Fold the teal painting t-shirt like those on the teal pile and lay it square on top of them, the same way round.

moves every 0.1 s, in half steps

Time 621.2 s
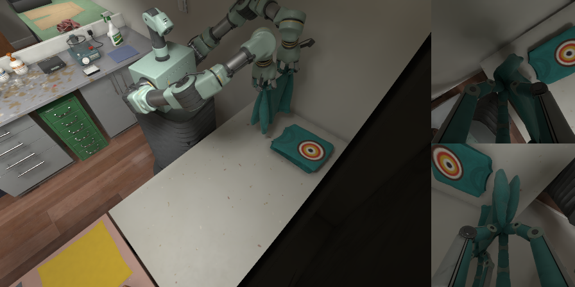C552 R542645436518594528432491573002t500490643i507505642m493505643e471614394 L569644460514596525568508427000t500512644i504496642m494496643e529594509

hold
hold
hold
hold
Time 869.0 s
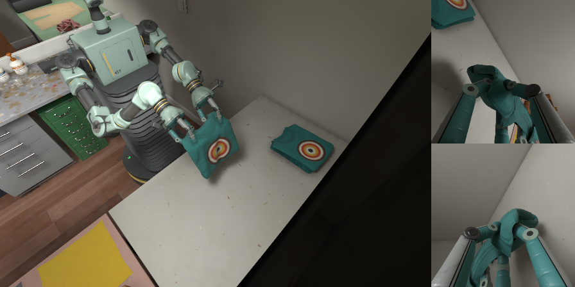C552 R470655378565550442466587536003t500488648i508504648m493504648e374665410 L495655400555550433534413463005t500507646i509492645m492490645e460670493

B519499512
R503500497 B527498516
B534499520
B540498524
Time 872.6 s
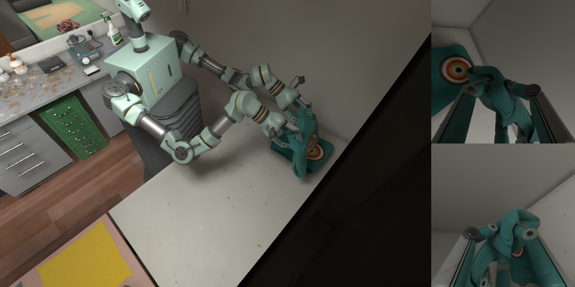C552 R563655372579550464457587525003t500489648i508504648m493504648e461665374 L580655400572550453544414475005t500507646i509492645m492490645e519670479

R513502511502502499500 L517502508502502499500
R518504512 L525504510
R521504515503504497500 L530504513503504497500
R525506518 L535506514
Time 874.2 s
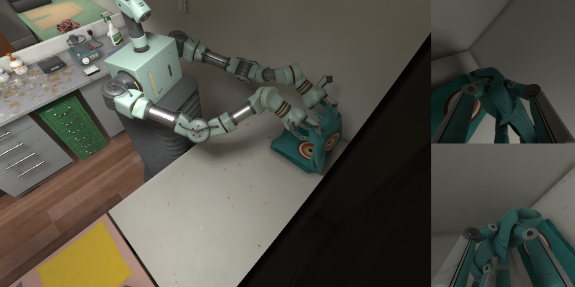C552 R586663385578548461464587535003t500489648i508504648m493504648e474658393 L610663409571550450536414465005t500507646i508492644m492490645e526660489

R525506518503504497500 L532506510503502497500
R521504515 L527504509501502498500
R516504512501502498500 L520504507501502498500
R508500508 L514502507501502498500
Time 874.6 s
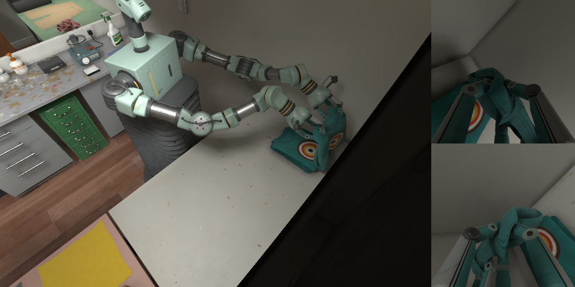C552 R591665387578548460466586537003t500489648i508504648m493504648e477655398 L615665410571550450534414463005t500507646i508492644m492490645e527658489

R504500507 L507500504
L502498501
R496498501
hold
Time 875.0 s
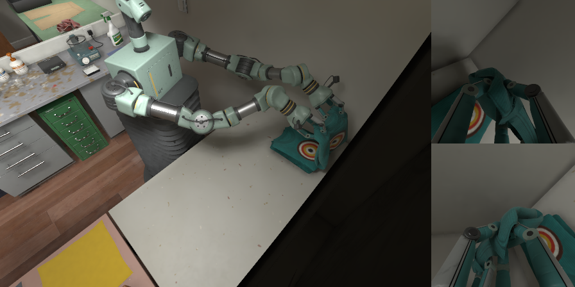C552 R592665388578548460466586537003t500489648i508504648m493504648e477654400 L617665410571550450534414463005t500507646i508492644m492490645e527656489

hold
L494496502
hold
R494496500
R491496498
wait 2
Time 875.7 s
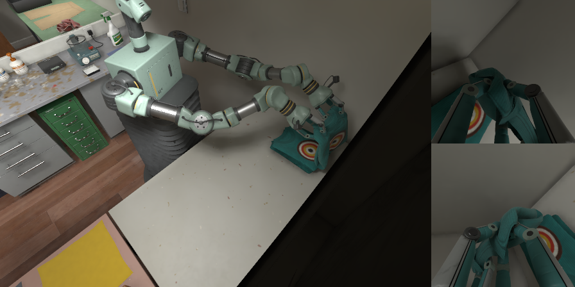C552 R591665388578548460466586537003t500489648i508504648m493504648e477654400 L616665410571550450534414463005t500507646i508492644m492490645e527656489

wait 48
R494498500 L496498499
R495500497 L496500499
R495504495 L495504497
R494508493502500499500 L495506495
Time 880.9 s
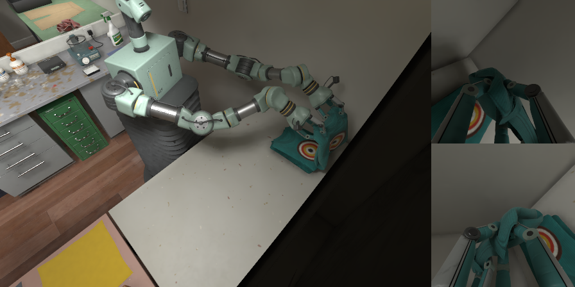C552 R591666387578548460466586537003t500489648i508504648m493504648e477655399 L617666410571550450534414463005t500507646i508492644m492490645e527656488

R492510494 L492510494502502501500
R492512494502502501500 L492512494
R491512496 L491512496503502503500
R489512499501502502500 L489514499
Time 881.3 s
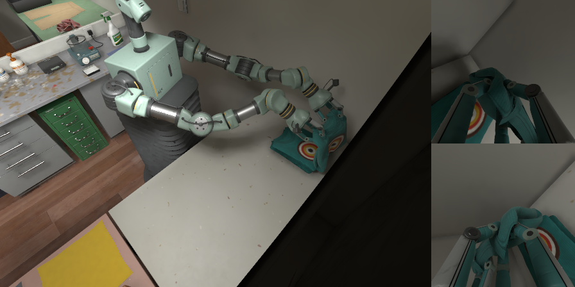C552 R591668386578549460466586538003t500489648i508504648m493504648e477656399 L616668409570551449535415461005t500507646i508492644m492490645e527657487

R488512501501502502500 L488512503
R486510504503502503500 L487512505501500502500
R484508508503502503500 L484506510503502503500
R481506513503502503500 L481506513
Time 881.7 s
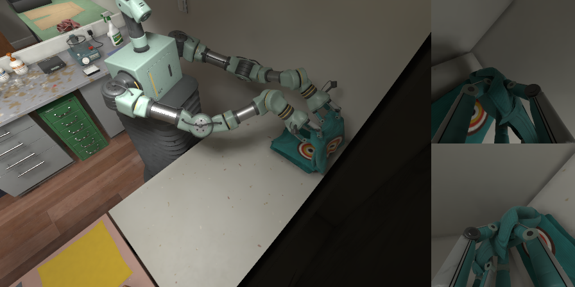C552 R589671387576551460465585540003t500489648i508504648m493504648e476657399 L614671410568553450536416460005t500507646i508492644m492490645e527659488

R478506518501502504500 L478504518503502503500
R475504523501502504500 L475504521501502504500
R474504526501504504500 L476502525501502504500
R472504528501504504500 L475504529503502503500
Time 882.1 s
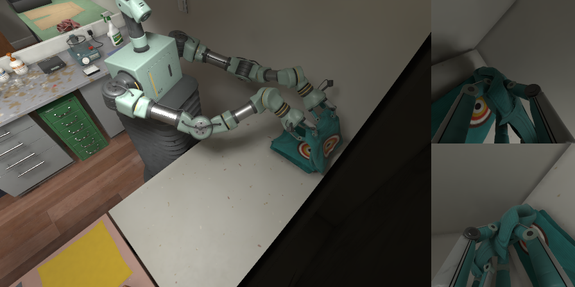C552 R586672391574553459463584541003t500489648i508504648m493504648e476661399 L611672414567555449537417459005t500507646i508492644m492490645e527662493

R473506530502504506500 L472506528503502503500
R473508530502504506500 L473508530503502503500
R472512528502504506500 L472512528
R474516527501504504500 L474514527501502504500e495528522
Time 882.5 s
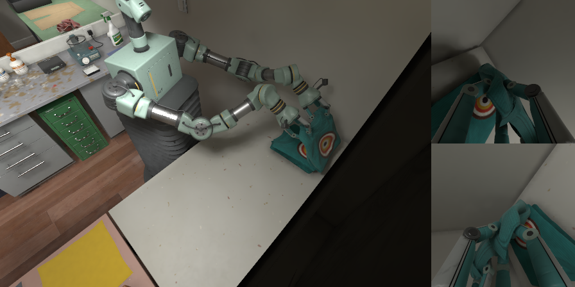C552 R582674396572555458462582542003t500489648i508504648m493504648e475664401 L607674419565557449538418457005t500507646i508492644m492490645e527667499

R476514525501504502500 L476514525
R476516525501504502500 L475514523
R478512520501504502500 L478512520502500501500
R480512518501504504500 L482512517
